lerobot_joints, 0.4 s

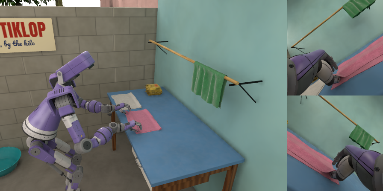R joints 43 33 -38 103 -42 -41 77, 607 -160 827, 72 -1 -69, 69 0 72, 21, tips 15 29 124, 21 65 126, 4 65 125, -13 65 121. L joints 45 32 -41 103 -44 -43 79, 607 147 828, 73 0 -68, -68 -1 -73, 21, tips 15 -29 124, 21 -65 125, 4 -65 125, -13 -65 121. Torso joints 392. Base. Camera 132 -1556 1804, 31 85 -42, 94 -33 3
{"right_j1.pos": 43.1, "right_j2.pos": 32.6, "right_j3.pos": -38.4, "right_j4.pos": 103.3, "right_j5.pos": -42.2, "right_j6.pos": -40.7, "right_j7.pos": 77.1, "right_grip.pos": 22, "right_thumb_x.pos": 15.4, "right_thumb_y.pos": 29.1, "right_thumb_z.pos": 124.2, "right_index_x.pos": 21.2, "right_index_y.pos": 65.0, "right_index_z.pos": 125.5, "right_middle_x.pos": 3.9, "right_middle_y.pos": 64.7, "right_middle_z.pos": 125.2, "right_ring_x.pos": -12.6, "right_ring_y.pos": 65.2, "right_ring_z.pos": 121.2, "left_j1.pos": 44.8, "left_j2.pos": 31.9, "left_j3.pos": -41.5, "left_j4.pos": 103.0, "left_j5.pos": -43.9, "left_j6.pos": -43.2, "left_j7.pos": 79.3, "left_grip.pos": 22, "left_thumb_x.pos": 14.7, "left_thumb_y.pos": -28.8, "left_thumb_z.pos": 124.3, "left_index_x.pos": 21.2, "left_index_y.pos": -65.0, "left_index_z.pos": 125.0, "left_middle_x.pos": 4.1, "left_middle_y.pos": -65.2, "left_middle_z.pos": 125.2, "left_ring_x.pos": -12.6, "left_ring_y.pos": -65.3, "left_ring_z.pos": 121.4, "t1.pos": 391.9, "forward.pos": 0.0, "left.pos": 0.0, "turn_left.pos": 0.0}

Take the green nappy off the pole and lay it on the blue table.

{"right_j1.pos": 43.1, "right_j2.pos": 32.5, "right_j3.pos": -38.1, "right_j4.pos": 103.4, "right_j5.pos": -42.4, "right_j6.pos": -40.5, "right_j7.pos": 77.3, "right_grip.pos": 22, "right_thumb_x.pos": 15.3, "right_thumb_y.pos": 28.9, "right_thumb_z.pos": 124.2, "right_index_x.pos": 21.2, "right_index_y.pos": 64.9, "right_index_z.pos": 125.5, "right_middle_x.pos": 3.8, "right_middle_y.pos": 64.9, "right_middle_z.pos": 125.2, "right_ring_x.pos": -12.6, "right_ring_y.pos": 65.3, "right_ring_z.pos": 121.2, "left_j1.pos": 45.0, "left_j2.pos": 32.2, "left_j3.pos": -41.4, "left_j4.pos": 103.5, "left_j5.pos": -43.4, "left_j6.pos": -43.2, "left_j7.pos": 78.8, "left_grip.pos": 22, "left_thumb_x.pos": 14.7, "left_thumb_y.pos": -29.1, "left_thumb_z.pos": 124.2, "left_index_x.pos": 21.3, "left_index_y.pos": -65.1, "left_index_z.pos": 125.0, "left_middle_x.pos": 4.1, "left_middle_y.pos": -65.7, "left_middle_z.pos": 125.6, "left_ring_x.pos": -12.6, "left_ring_y.pos": -65.2, "left_ring_z.pos": 121.2, "t1.pos": 391.9, "forward.pos": 0.0, "left.pos": 0.0, "turn_left.pos": 0.0}
